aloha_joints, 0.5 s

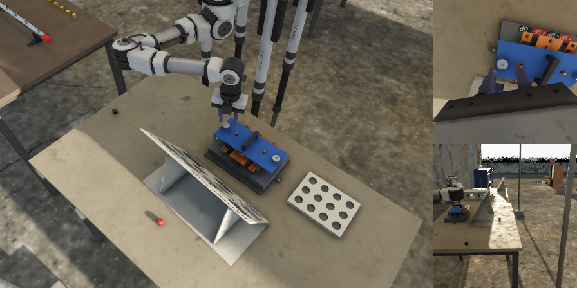R joints 20 91 -79 133 -81 97 -89, 474 251 944, -1 1 -100, -40 92 1, 38. Torso joints 623. Base. Camera 1097 677 1839, -47 -35 -81, -64 77 3
[0.345, 1.586, -1.378, 2.327, -1.419, 1.692, -1.558, 0.35, 0.623, 0.000, 0.000, 0.000]

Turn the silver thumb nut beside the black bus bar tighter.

[0.363, 1.554, -1.390, 2.347, -1.449, 1.701, -1.670, 0.35, 0.624, 0.000, 0.000, 0.000]
